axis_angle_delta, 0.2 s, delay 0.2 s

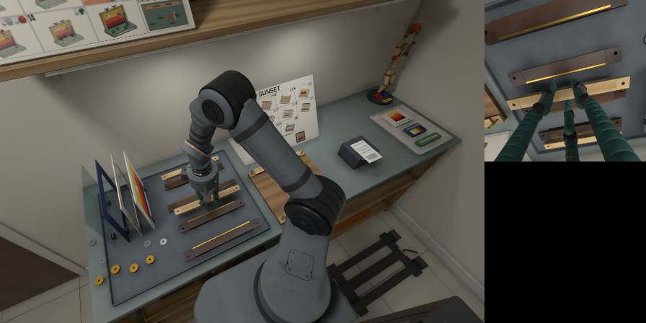R 469 56 53, 1 0 -100, -50 87 0, 38. Base. Head -26 50. Camera 9 136 826, 58 -28 -77, -43 -90 0

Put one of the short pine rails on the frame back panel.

position: -0.8 -9.1 2.3; rotation: -0.01 0.04 -1.00 16.2; gripper: 2.8
base: 0.0 0.0 0.0
head: 0.1 0.0
